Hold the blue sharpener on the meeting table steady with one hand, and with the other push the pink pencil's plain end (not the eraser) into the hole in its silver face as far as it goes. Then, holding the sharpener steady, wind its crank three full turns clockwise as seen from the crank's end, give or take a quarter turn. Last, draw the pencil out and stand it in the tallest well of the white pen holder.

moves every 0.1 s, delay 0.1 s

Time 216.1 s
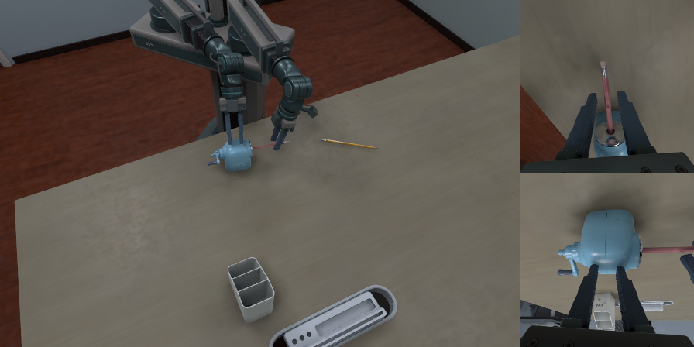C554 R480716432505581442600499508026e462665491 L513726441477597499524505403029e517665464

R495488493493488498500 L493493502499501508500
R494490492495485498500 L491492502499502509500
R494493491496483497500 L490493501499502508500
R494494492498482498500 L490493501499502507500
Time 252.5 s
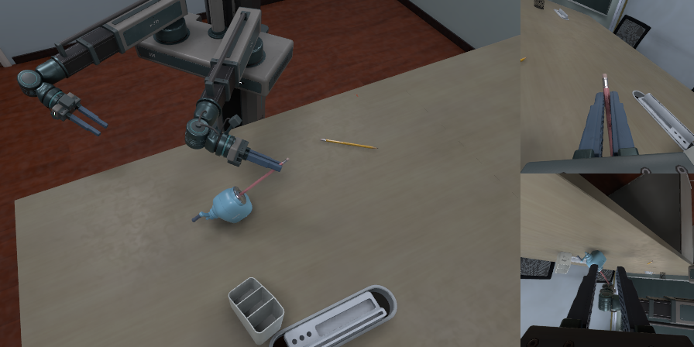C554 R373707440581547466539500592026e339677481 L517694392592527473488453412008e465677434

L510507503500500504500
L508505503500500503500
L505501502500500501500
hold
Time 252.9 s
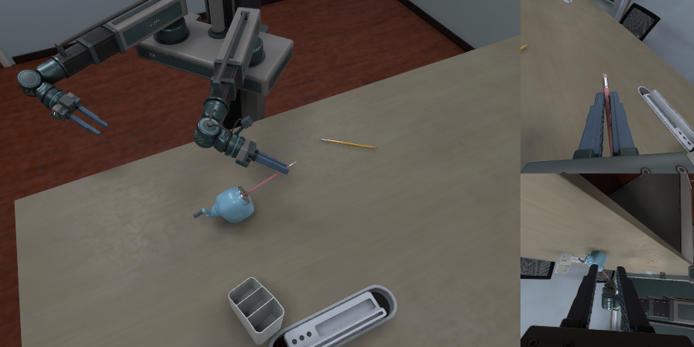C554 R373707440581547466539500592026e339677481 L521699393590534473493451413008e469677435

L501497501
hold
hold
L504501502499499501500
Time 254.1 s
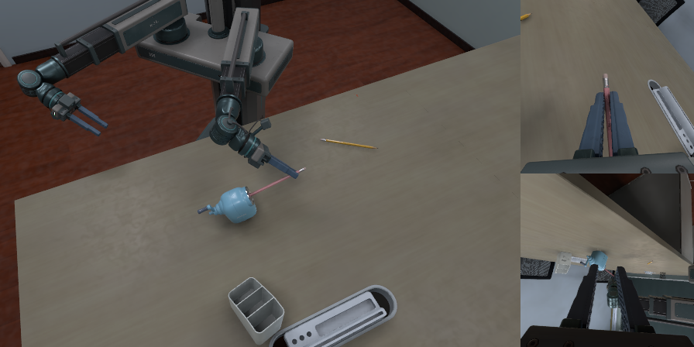C554 R373707440581547466539500592026e339677481 L528709396581551472507443418007e480677440

L507521505496502515500
L506521505496503516500
L505520505496503517500
L503516504496504515500
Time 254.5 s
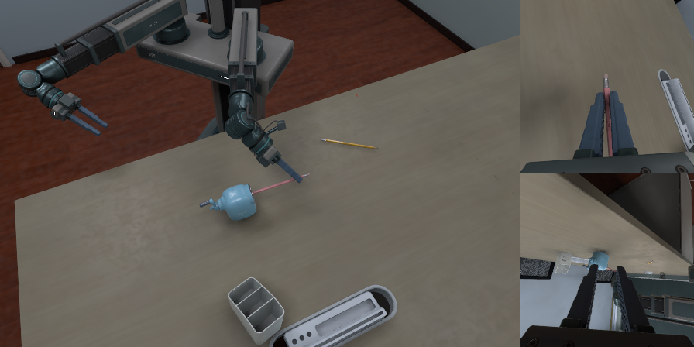C554 R373707440581547466539500592026e339677481 L531718398567566466518441421007e490677445

L502512503496504513500
L501509503496504511500
L500507502497503510500
L500505502498503508500
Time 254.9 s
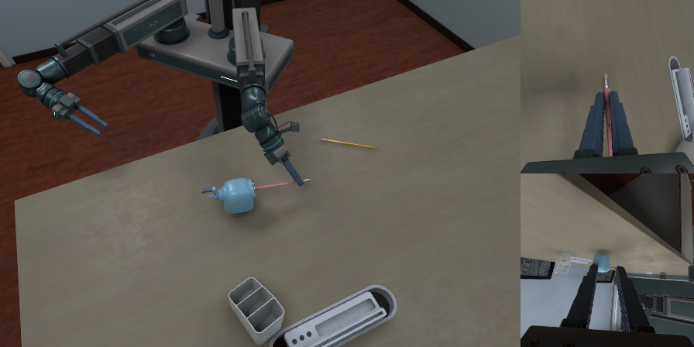C554 R373707440581547466539500592026e339677481 L532724399553574459523440423007e497677450

L500503501498503507500
L500502501498502506500
L500501501498502505500
hold
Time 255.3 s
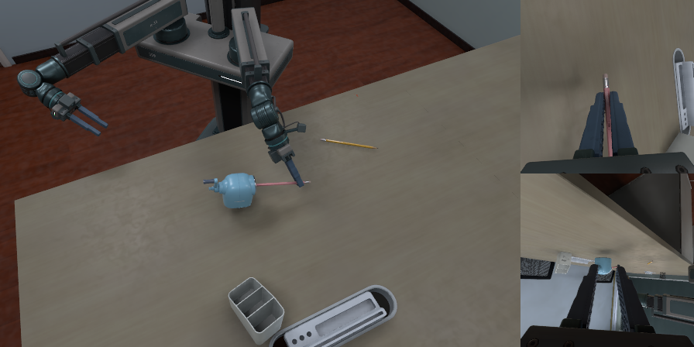C554 R373707440581547466539500592026e339677481 L532726399545577455526440424007e501677453

hold
hold
hold
hold
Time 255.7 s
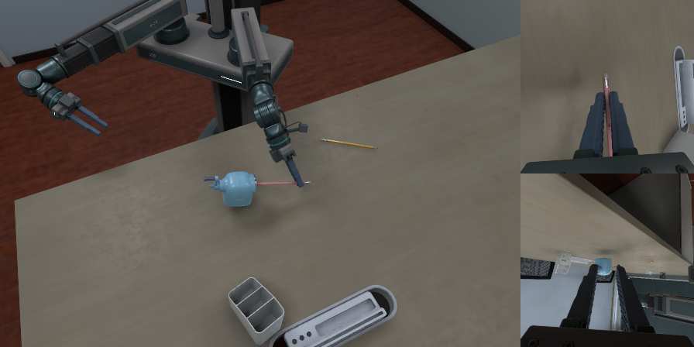C554 R373707440581547466539500592026e339677481 L533726399544577454526440424007e501677453

L500499501500500502500
hold
hold
hold
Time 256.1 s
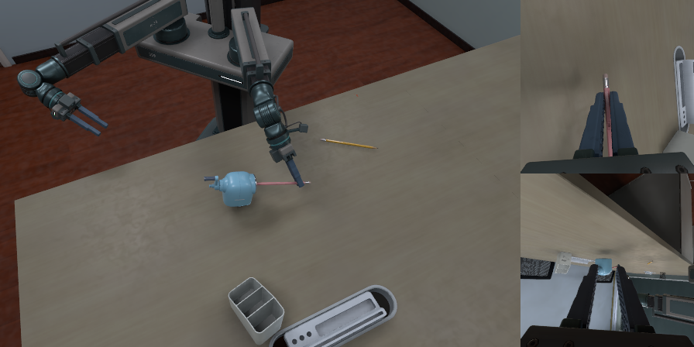C554 R373707440581547466539500592026e339677481 L533726399543577454526440424007e501677453

hold
R500500501 L499500501
R500506501e500507499 L499506501e499507500
R500513501e500515500 L500513501e500515500
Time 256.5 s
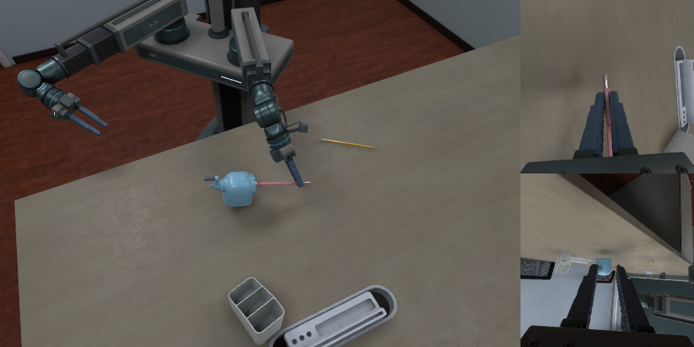C554 R373707440581548466539500592026e339678481 L532726399543578454526440424007e501678453

R500516501e500518500 L500517501e500518500
R500512501e500514500 L500513501e500514500
R500505501e500507500 Le500507500
Re500502500
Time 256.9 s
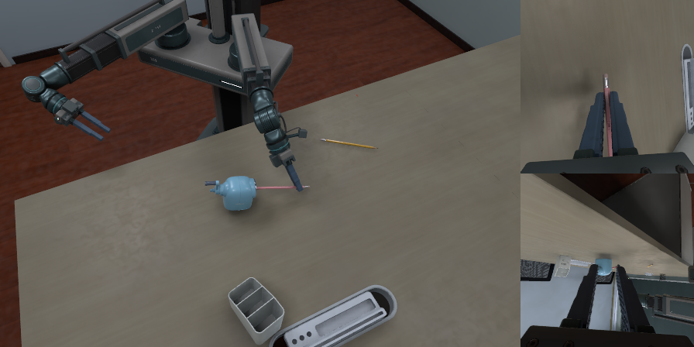C554 R373714440581547466539500592026e339684481 L533732399543578454526440424007e501684453

hold
hold
R503499501500500500505
R514501501502502500500 L501498501500499500500
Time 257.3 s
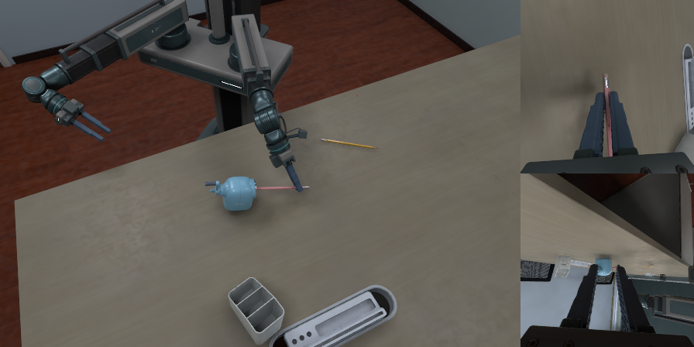C554 R373714440581548466539500592026e339683481 L533732399543578454526440424007e501683453

R526503498504504500510 L503497500500499498500
R534500487504504498500 L506496498500498497500
R536495475502502496507 L508496496500498497500
R536493467500501496500 L509495495501497496500
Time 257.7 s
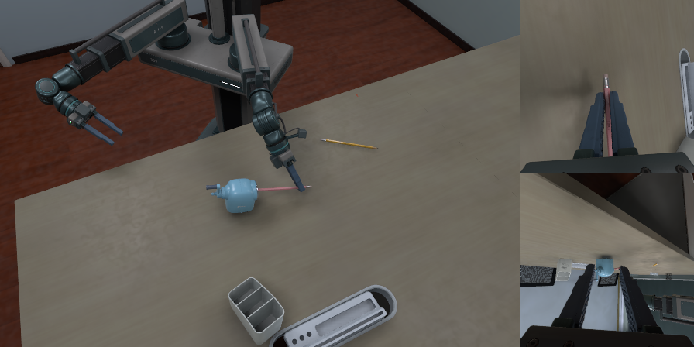C554 R387714434581548465543494590042e351684477 L535731398548575456525439424007e500684451

R536492464500501496505 L510494496501496496500
R536493464500502497500 L508494497501497496500
R536494464500502497505 L506494498501499496500
R537496465500503498500 L502493500500499496500
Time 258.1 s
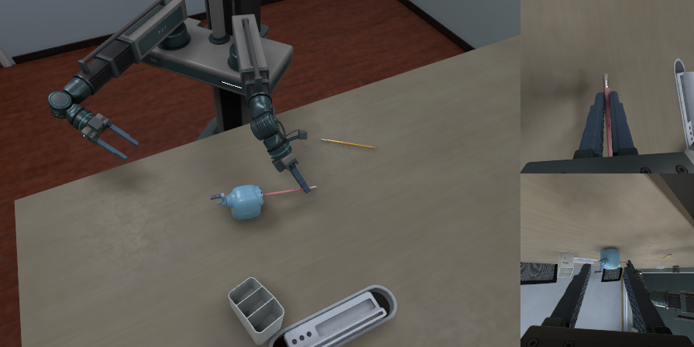C554 R403711417582544463544492589052e363683463 L539729396556572459523439424007e499683447

R538498466500504499505 L500493501500500496500
R539500469501505500500 L500494501501500496500
R540502472501506501506 L501495501501500497500
R543505478502507502500 L500495501501500498500
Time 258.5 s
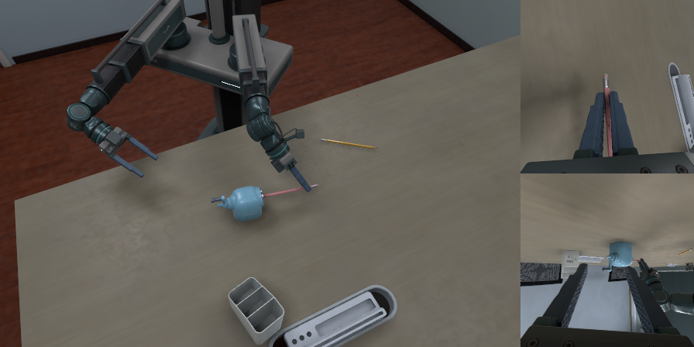C554 R420712403579545459551490586063e378683453 L539727396561569460519439423007e497683446

R545508486503508503505 L500495502500500498500
R547509497504506503500 L499496501500500498500
R549508507504502503505 L499496501500500498500
R547504514504495501500 L500496501
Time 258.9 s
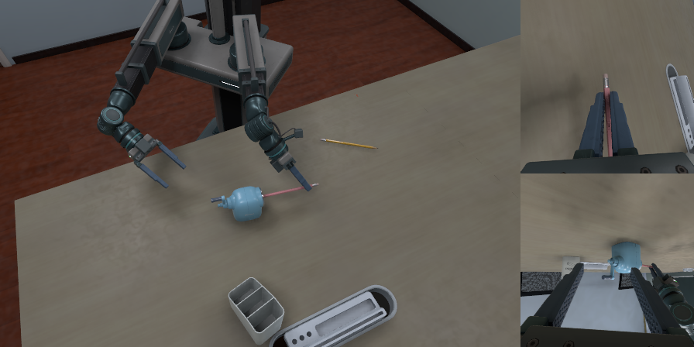C554 R441716400573552456558488581073e399684453 L539726396563567461518438423007e496684446

R545499516503489498506
R539492512502486495500
R533488508500484493500
R529484503499484492500
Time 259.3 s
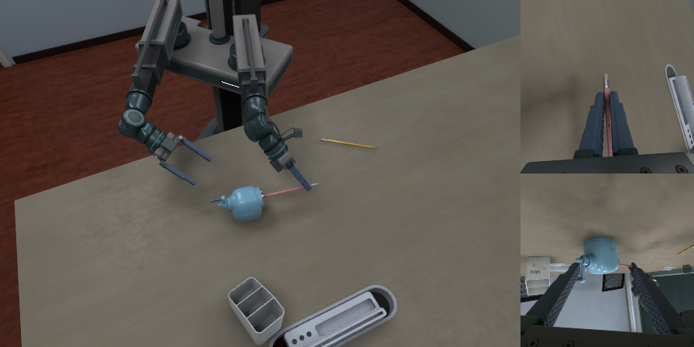C554 R459714405583549473540483590079e408684448 L539726396563567461517438423007e496684446

R526482500498484491500
R524480497496484491500
R524480495495485491500
R524479492495486491500
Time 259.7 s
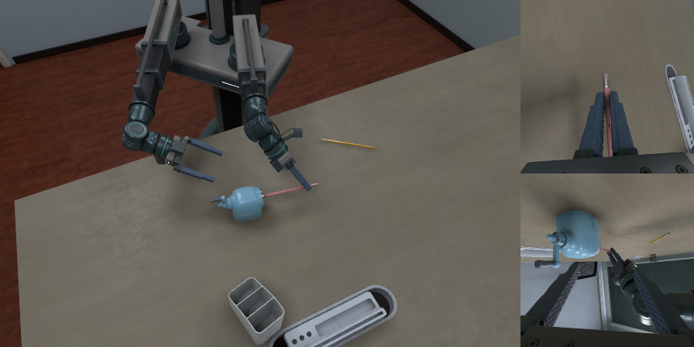C554 R470707403593537491516484597079e413684434 L539726396563567460517438423007e496684446

R524480489494486491500
R524483485493485492500
R525488482492485494500
R524500480492486500500
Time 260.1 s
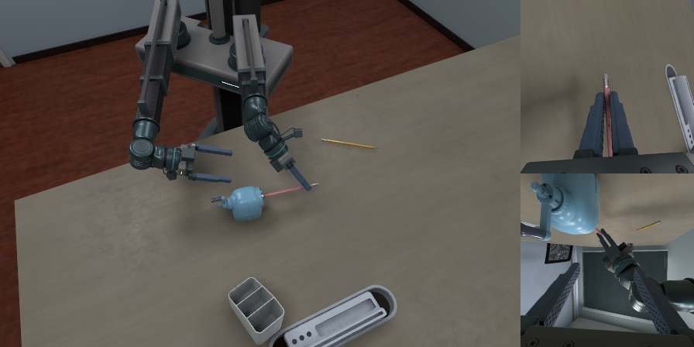C554 R481700396596526509492493599079e420684416 L539726396563567460517438423007e496684446

R522512480492488505500
R515518483494491508500
R509520488496494510500
R505518493498497509500
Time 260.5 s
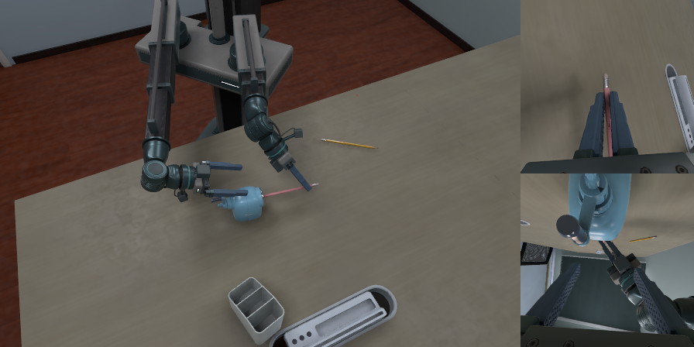C554 R488708388590538520478500597079e430684401 L539726396563567460517438423007e496684446

R503514496499498507500
R501508499499499504500
hold
hold
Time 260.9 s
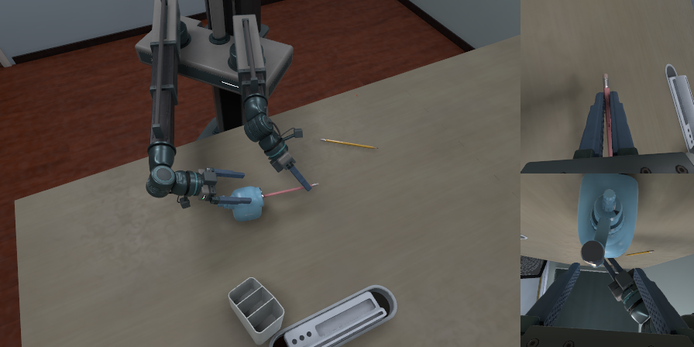C554 R489712387587545522476500597079e433684399 L539726396563567460517438423007e496684446

hold
L500498501501500498535
hold
R499498501500500500500
hold
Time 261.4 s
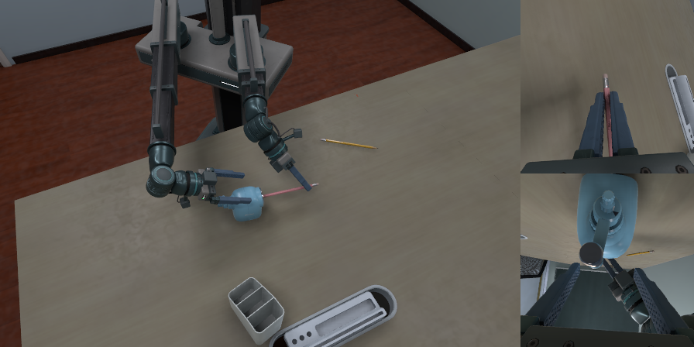C554 R489712387587544522476500597079e433684399 L539726396563567461517439423011e496684446

R500498501
hold
R499499501 L500498501499500501500
R498502499499499502500 L500498501496502503500
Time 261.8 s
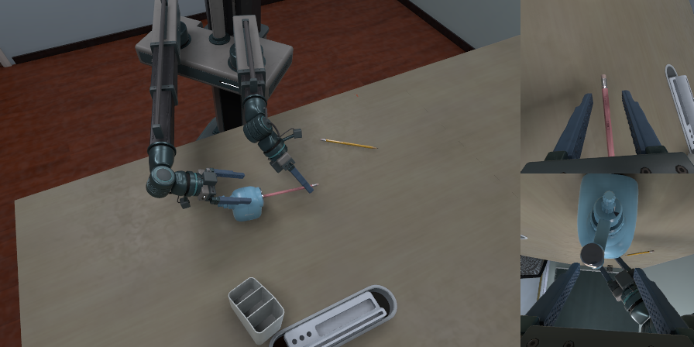C554 R489712387587544522476500597079e433684399 L539726396564566461516439423042e496684446

R497506497499498504500 L499498501493505505500
R498509498498498506500 L499498501492507507500
R499512500498499507500 L499498500491509508500
R500512502498500508500 L499498500491510510500
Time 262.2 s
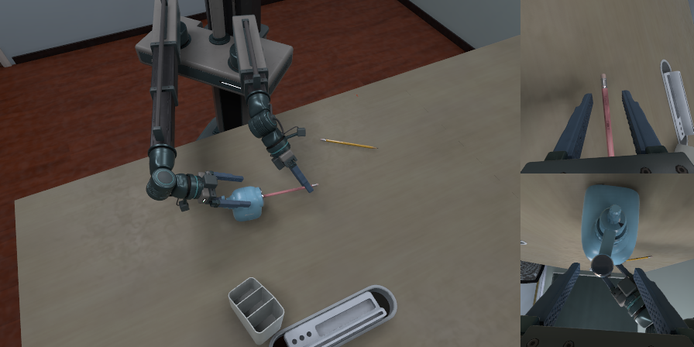C554 R489716386583550523474500596079e435684397 L539726395555567449516432428042e501684454

R499511502498500507500 L499498500492511510500
R499509501498500506500 L498498499494511510500
R499508501498500506500 L498499499495511511500
R500507501498500505500 L498499499496511512500
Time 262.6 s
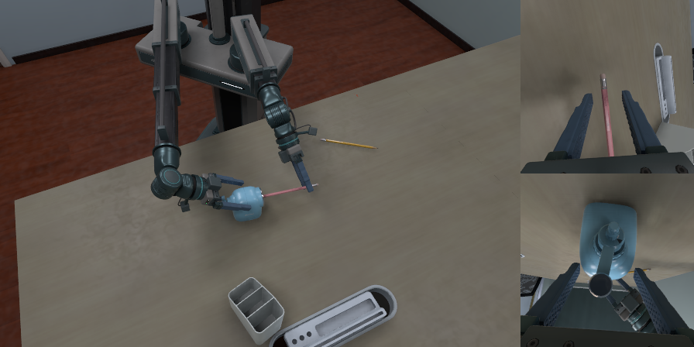C554 R488721386578559521474500596079e437684398 L538726395535567435515427433042e510684461

R500505501499500503500 L498499500496511511500
R499502501499500502500 L497499500497511510500
R499501502500500501490 L497499499499510509500
R499500502500500501500 L497500499500508508500
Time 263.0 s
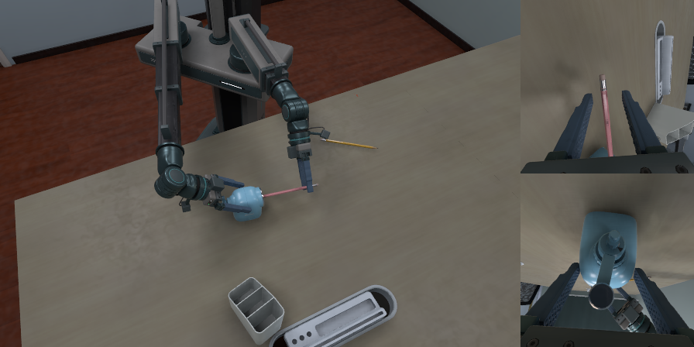C554 R488723386575563520474500596080e439684399 L538727394513568428516427434042e520684463

L497499500500506507500
L498498501499504504500
hold
L499499501500500500500
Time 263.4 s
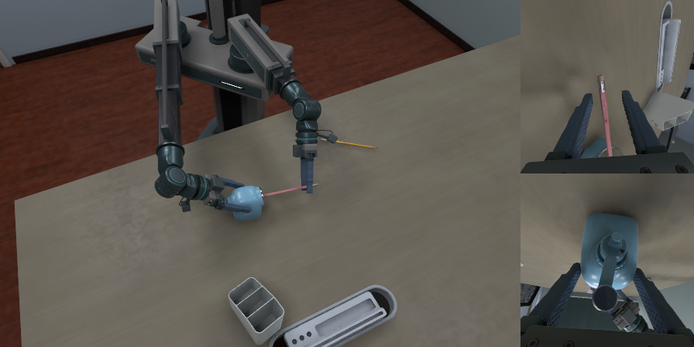C554 R488724386575563520474500596075e439684399 L537727394502568427517428433042e524684462

R500498502500500500492
hold
hold
L500500503501500500500
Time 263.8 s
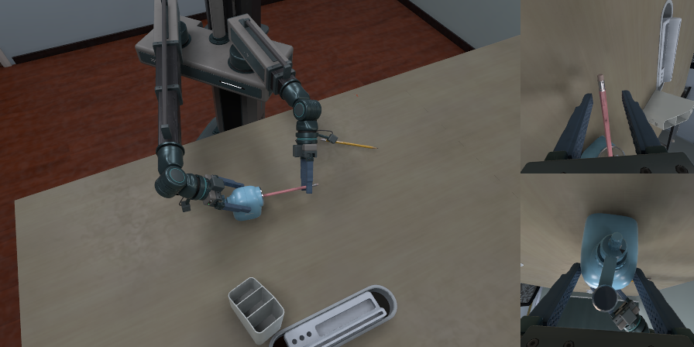C554 R488724386575563520474500597075e439684399 L537727394502569427517428433042e524684462

L499502505502500500460
L499501504502500500460
L499499502500500500460
hold
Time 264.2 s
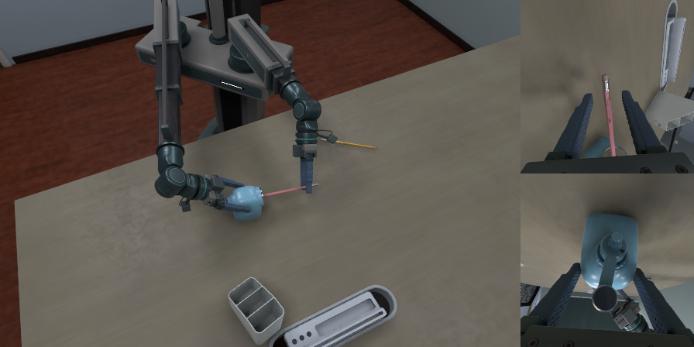C554 R488724386575563520474500597075e439684399 L537728395502570429517430431037e524684462

L499498501500500500463
hold
hold
hold
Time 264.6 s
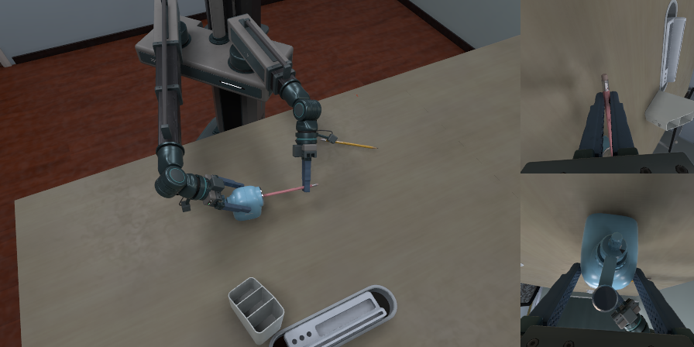C554 R488724386575563520474500597075e439684399 L537728395502570429517430431007e524684462

L500498502
L503498502
L506498503
L509498503
L511498504
L513498504
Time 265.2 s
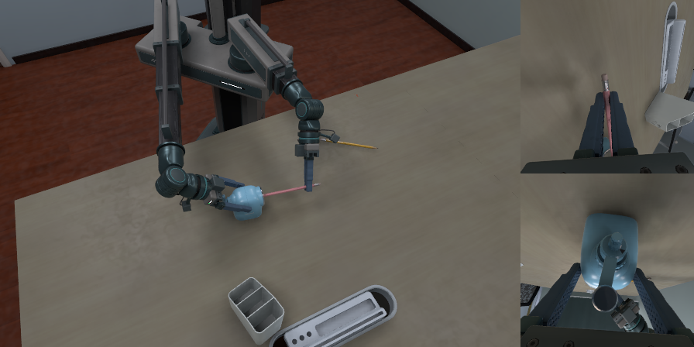C554 R489724386575563520474500596075e439684399 L540728396502570429517430431007e527684463

L514498505
L513498505
L512498504
L509498503
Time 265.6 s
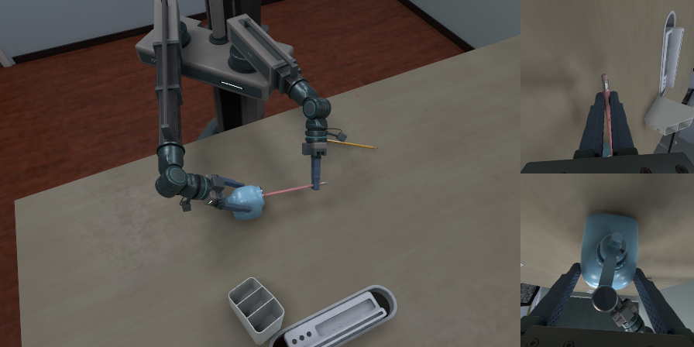C554 R488724386575563520474500596075e439684399 L546728397502570429517430431007e532684463

L506498502
hold
hold
hold
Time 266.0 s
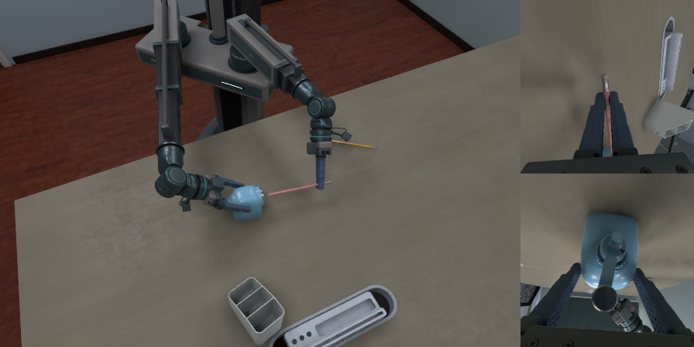C554 R488724386575563520474500596075e439684399 L548728398502570429517430431007e533684463

R499497502500500499500
R499496506
R497496515501500499500
R495497523
R494497528
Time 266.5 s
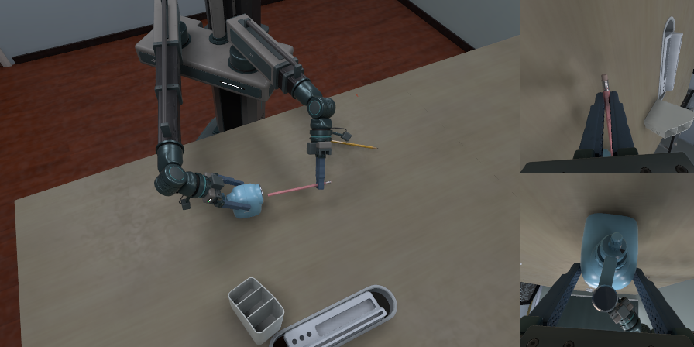C554 R488723390575562521474500597075e437684404 L548728397502570429517430431007e533684463

R494497529
R494498529
R494498529
R494498530
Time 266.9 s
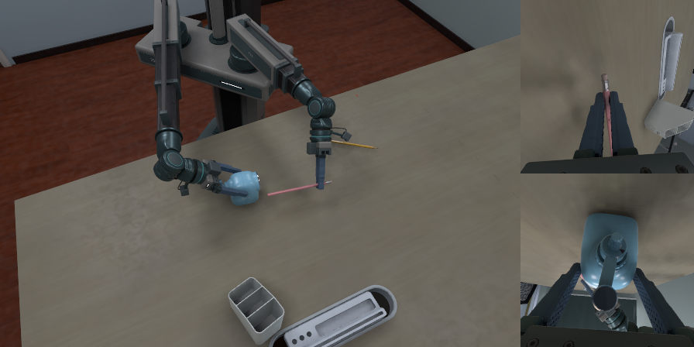C554 R485723402576562521474500597075e435684416 L548728398502570429517430431007e533684463

R494498530
R494498529
R494498529
R494498529
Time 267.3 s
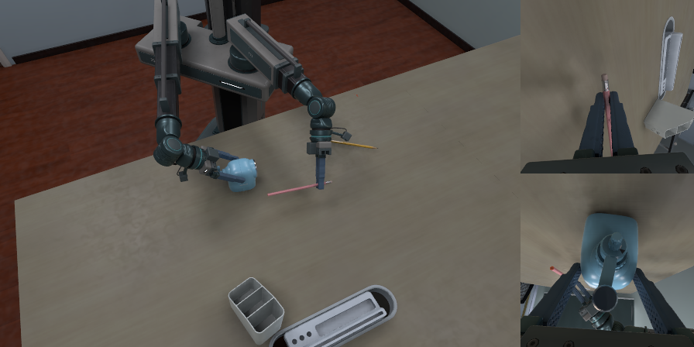C554 R483723415576562521474500597075e432684429 L548728398502570429517430431007e533684463

R495498529
R495498529
R494498528
R495499524
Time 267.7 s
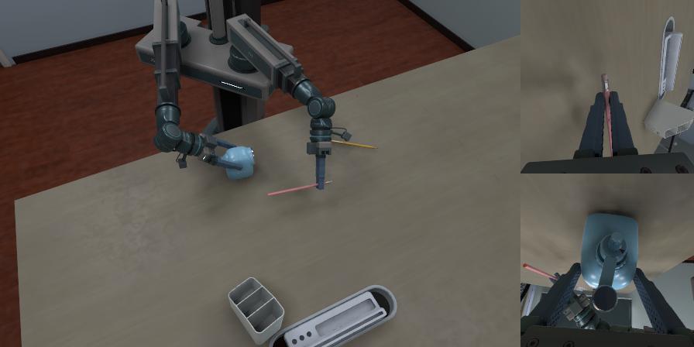C554 R481723427576562521474500597075e430684441 L548728398502570429517430431007e533684463

R496499518
R497500510499500501500
R498501504
hold
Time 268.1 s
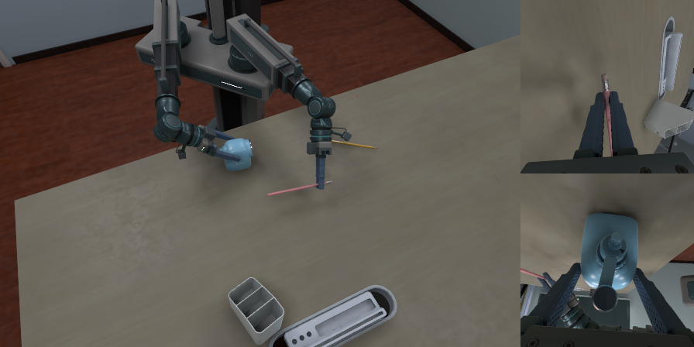C554 R479724433575563520474500597075e430684446 L548728398502570429517430431007e533684463

hold
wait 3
R500499501500500500510
L498498500500500499500
R500494501501500497500 L493497495499499495500
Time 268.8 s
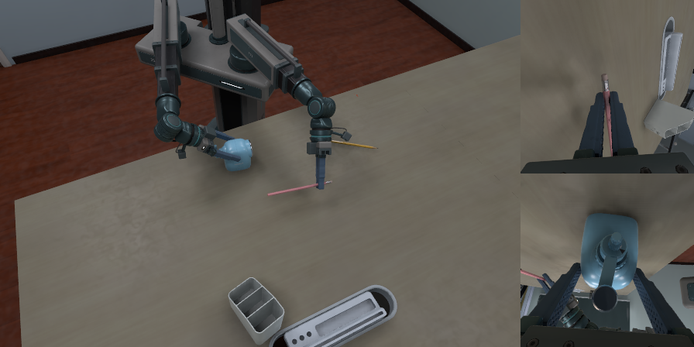C554 R480724433575563520474500597075e430684446 L548728398502570429517430431007e532684463

R499489501501500494500 L488494489498497490500
R498485501502500492500 L486491485497496486500
R499482501503500491500 L487488483496496483500
R500479501503500490500 L489485483496496482500
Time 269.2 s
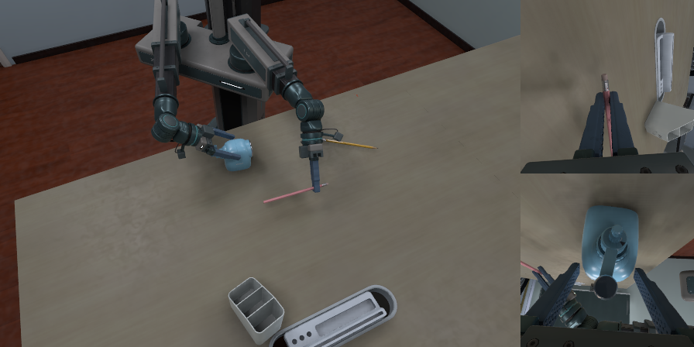C554 R480719433580556522474500597080e427684445 L543726392517567427508426433007e520684460

R498477500503501489500 L491482484496496482500
R485477494502503489500 L493480484496496483500
R470479487502506490500 L492479483496497483500
R458486483501508493500 L489478481497497482500
